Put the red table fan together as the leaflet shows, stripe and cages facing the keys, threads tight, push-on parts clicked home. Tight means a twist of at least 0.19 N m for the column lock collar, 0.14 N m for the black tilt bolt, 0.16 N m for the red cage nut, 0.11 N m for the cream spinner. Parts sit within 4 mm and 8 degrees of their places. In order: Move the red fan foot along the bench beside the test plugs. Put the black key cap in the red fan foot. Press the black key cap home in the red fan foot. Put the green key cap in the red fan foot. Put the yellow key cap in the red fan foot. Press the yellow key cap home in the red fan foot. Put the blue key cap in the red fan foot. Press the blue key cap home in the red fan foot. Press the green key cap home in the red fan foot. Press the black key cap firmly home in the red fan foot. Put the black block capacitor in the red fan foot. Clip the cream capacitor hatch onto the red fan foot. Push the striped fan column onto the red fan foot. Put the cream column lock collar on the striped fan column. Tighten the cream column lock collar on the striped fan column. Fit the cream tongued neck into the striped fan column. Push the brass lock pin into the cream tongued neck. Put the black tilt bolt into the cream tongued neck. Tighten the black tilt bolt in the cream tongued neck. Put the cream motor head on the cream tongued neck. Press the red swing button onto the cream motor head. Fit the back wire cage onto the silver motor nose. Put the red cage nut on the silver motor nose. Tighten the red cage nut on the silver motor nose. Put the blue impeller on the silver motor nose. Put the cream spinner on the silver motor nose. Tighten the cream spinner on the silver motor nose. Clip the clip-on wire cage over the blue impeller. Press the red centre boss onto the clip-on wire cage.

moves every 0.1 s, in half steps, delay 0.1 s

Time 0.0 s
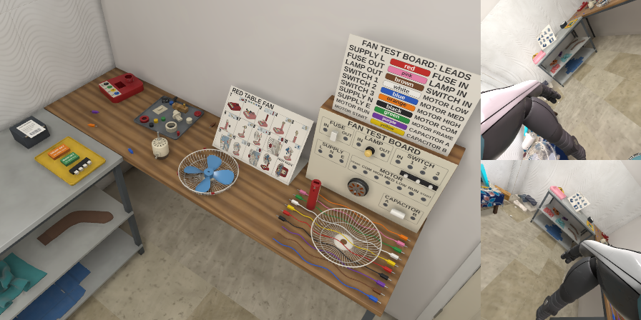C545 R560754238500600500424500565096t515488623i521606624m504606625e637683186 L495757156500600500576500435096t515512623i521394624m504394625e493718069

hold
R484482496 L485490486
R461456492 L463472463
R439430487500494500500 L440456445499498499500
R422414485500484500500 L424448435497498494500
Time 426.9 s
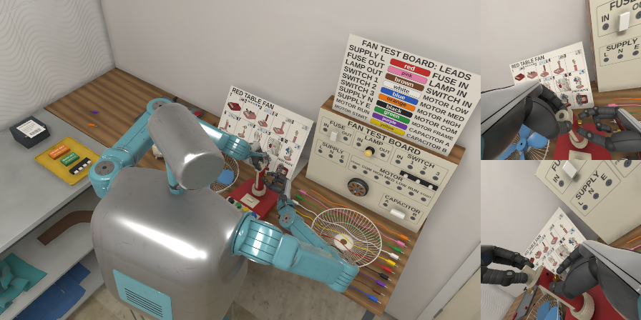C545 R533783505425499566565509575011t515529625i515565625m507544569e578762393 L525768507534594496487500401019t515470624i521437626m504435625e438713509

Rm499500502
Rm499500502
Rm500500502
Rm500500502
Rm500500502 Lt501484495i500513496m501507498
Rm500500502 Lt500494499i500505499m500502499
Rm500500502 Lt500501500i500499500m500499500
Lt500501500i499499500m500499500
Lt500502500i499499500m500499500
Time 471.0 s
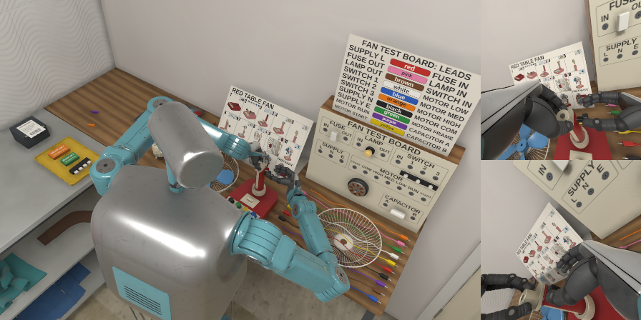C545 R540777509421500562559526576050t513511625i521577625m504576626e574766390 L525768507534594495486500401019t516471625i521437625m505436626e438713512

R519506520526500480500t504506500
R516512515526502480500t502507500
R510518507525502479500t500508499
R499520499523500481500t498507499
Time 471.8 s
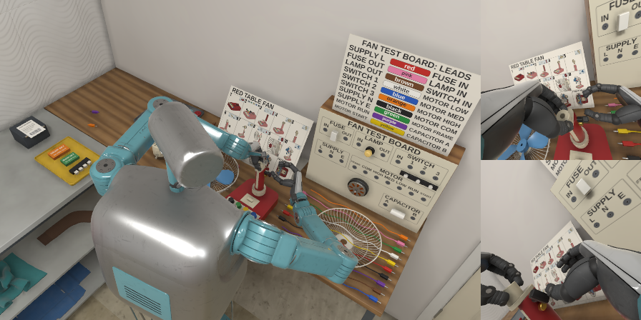C545 R542780511422500562560477576038t517524624i521577625m504576626e577761398 L525768507534594495486500401019t516471625i521437625m505436626e438713512

R478494477525498482500t496494501
R481486480518498487500t498492501
R484480482510500493500t501492501
R490474491t503492501
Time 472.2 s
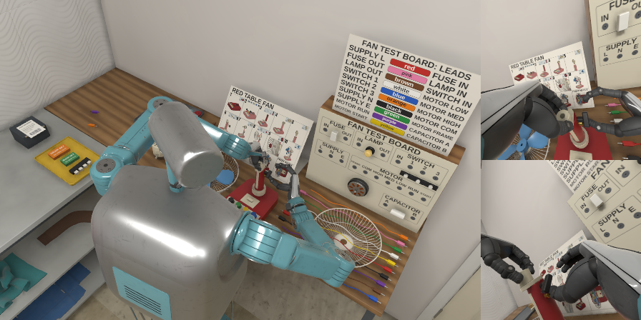C545 R539778506421501562556459572041t511521624i521577625m504576626e577763396 L525768507533594495486500401019t516471625i521437625m505436626e438713512

R496474496
R499482499t506497501
Rt506501500
Rt506503500
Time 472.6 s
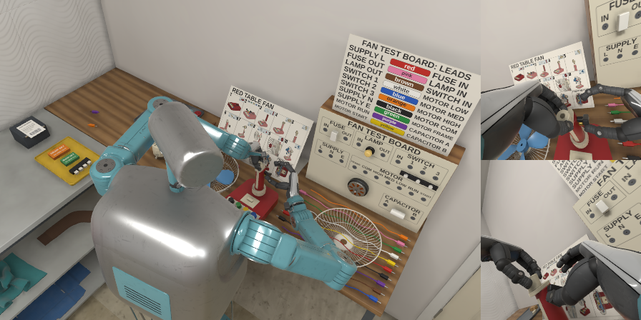C545 R538774505421500562556458571050t513512625i521577625m504576626e577762395 L525768507534594495486500401019t516471625i521437625m505436626e438713512

Rt505504500
Rt504505500
R500500497501500499500t502501500i500498501m500497500
R497506494508500494500t501501500i500496501m500495500
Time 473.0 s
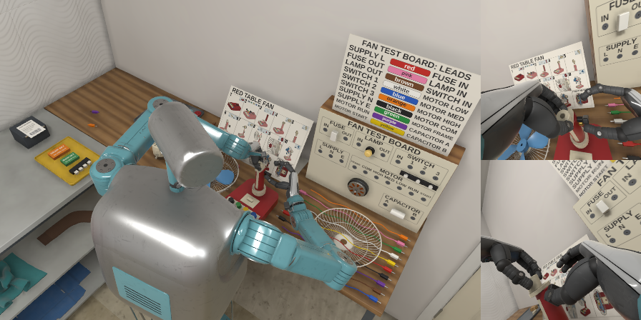C545 R538774505422500562556458571049t515513625i521576625m504576626e577762395 L525768507534594495486500401019t516471625i521437625m505436626e438713512

R493514490514500491500t500501500i500495500m500495500
R488518489515500489500t500502500i500498500m500499500
R490518491514500488500t500508499i500496499m500498499
R494512495510498493500t500503500i500497500m500498500
